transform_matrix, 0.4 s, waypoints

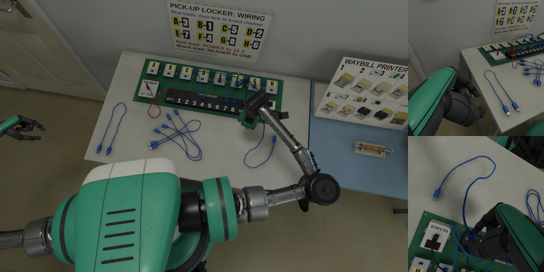R 405 -420 171, 59 -38 -71, -61 36 -70, 2, tips 15 35 124, 15 60 126, 7 45 63, -10 43 56, -22 42 51. L 424 431 215, -19 -58 -80, -92 38 -5, 9, tips 15 -29 124, 15 -64 126, 7 -43 74, -10 -40 66, -21 -39 59. Base. Camera 43 -156 1061, 32 -4 -95, -14 -99 0
right matrix: -0.528 -0.613 0.588 0.405 -0.849 0.362 -0.384 -0.420 0.023 -0.702 -0.712 0.171; gripper: 0.002; thumb: 0.015 0.035 0.124; index: 0.015 0.060 0.126; middle: 0.007 0.045 0.063; ring: -0.010 0.043 0.056; little: -0.022 0.042 0.051
left matrix: -0.333 -0.924 -0.189 0.424 -0.724 0.379 -0.576 0.431 0.604 -0.054 -0.795 0.215; gripper: 0.009; thumb: 0.015 -0.029 0.124; index: 0.015 -0.064 0.126; middle: 0.007 -0.043 0.074; ring: -0.010 -0.040 0.066; little: -0.021 -0.039 0.059
base: 0.000 0.000 0.000

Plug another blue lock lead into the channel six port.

right matrix: -0.156 -0.762 0.628 0.442 -0.911 -0.134 -0.389 -0.387 0.381 -0.633 -0.674 0.170; gripper: 0.000; thumb: 0.016 0.047 0.120; index: 0.017 0.047 0.121; ring: -0.011 0.043 0.056; little: -0.021 0.041 0.051
left matrix: -0.333 -0.924 -0.190 0.424 -0.724 0.379 -0.576 0.431 0.604 -0.055 -0.795 0.215; index: 0.016 -0.064 0.126
